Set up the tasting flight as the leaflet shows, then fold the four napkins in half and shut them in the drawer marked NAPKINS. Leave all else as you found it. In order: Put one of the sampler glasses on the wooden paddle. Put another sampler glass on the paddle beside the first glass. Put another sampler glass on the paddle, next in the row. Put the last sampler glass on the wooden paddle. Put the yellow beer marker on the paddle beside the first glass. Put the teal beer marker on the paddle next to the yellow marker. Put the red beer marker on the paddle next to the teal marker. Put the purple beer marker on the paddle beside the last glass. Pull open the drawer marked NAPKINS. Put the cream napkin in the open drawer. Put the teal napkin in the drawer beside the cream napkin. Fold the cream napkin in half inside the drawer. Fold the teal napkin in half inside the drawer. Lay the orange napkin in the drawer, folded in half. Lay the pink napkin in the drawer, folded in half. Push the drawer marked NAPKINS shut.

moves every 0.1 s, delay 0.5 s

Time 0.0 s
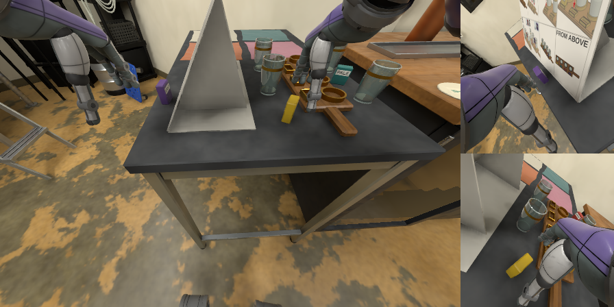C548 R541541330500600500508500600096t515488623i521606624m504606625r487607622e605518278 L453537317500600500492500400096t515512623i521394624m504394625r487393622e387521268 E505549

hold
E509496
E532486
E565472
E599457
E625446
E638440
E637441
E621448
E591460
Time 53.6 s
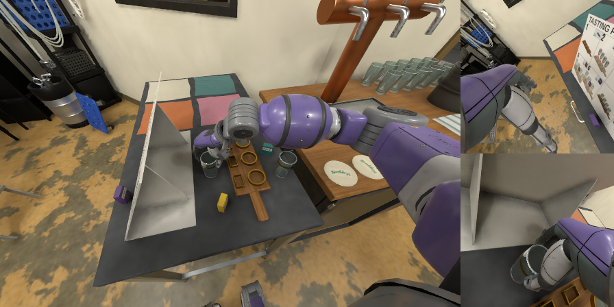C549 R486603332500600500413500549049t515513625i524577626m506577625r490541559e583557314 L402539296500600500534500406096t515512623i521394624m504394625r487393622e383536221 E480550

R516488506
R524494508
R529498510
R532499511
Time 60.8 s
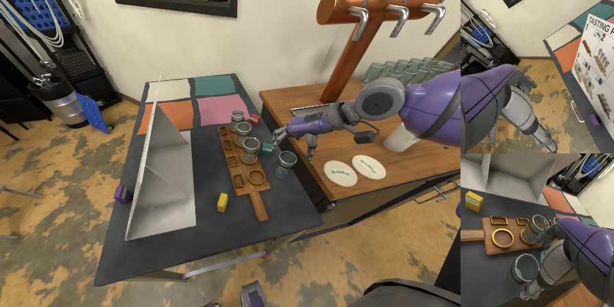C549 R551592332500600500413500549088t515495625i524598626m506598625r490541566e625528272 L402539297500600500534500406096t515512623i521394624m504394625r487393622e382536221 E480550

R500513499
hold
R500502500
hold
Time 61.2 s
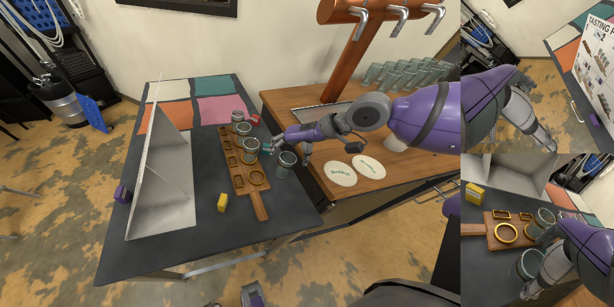C549 R550600332500600500413500549088t515495625i524598626m506598625r490541566e624530275 L402539297500600500534500406096t515512623i521394624m504394625r487393622e382536221 E480550

hold
Rt500501500i499499500m500497500
Rt500504500i499497500m500495500
Rm500495500
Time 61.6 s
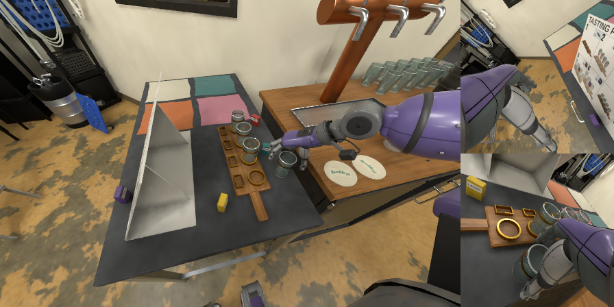C549 R550604332500600500413500549088t515495625i524598626m506598625r490541566e624530275 L402539297500600500534500406096t515512623i521394624m504394625r487393622e382536221 E480550

Ri500497499m500495500
Rt500503499i500497499m500495500
Rt500503500i500497500m500495500
Rt500504500i500494500m500495500
Rt500505500i500494500m500495500
Rm500495500
Rt500504500i500495500m500495500
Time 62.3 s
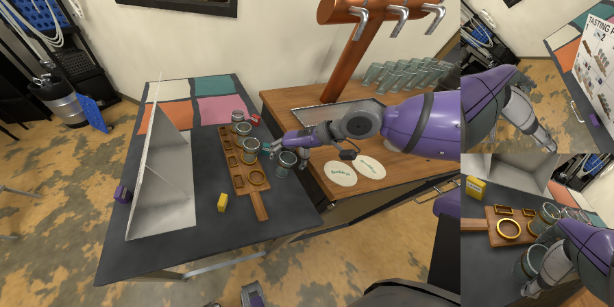C549 R550604332500600500413500549078t515500625i523593625m506591625r490541566e624530275 L402539297500600500534500406096t515512623i521394624m504394625r487393622e382536221 E480550

Rt500504500i500494500m500495500
Rt500504500m500495500
Rt500504500i500495500m500495500
Rt500504500i500495500m500495500
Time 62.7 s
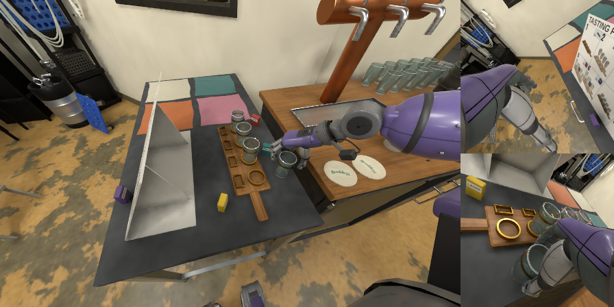C549 R550604332500600500413500549066t515505624i523587625m506585625r490541566e624530275 L402539297500600500534500406096t515512623i521394624m504394625r487393622e382536221 E480550

Rt500504500i500495500m500501500
Rt500504500i500495500
Ri500499500m500497500
Rt501512499i500495500m500492499r500500498
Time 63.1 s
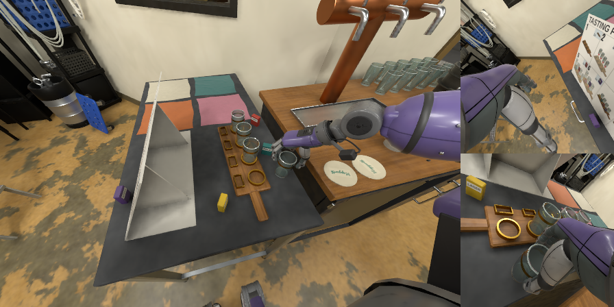C549 R550604332500600500413500549056t515510624i523581625m506580625r490541566e624530275 L402539297500600500534500406096t515512623i521394624m504394625r487393622e382536221 E480550

Rt502520497i499490498m500488497r500500497
Rt502522496i499489498
Rt501523496i499487498m500488497r500500497
Rr500500497
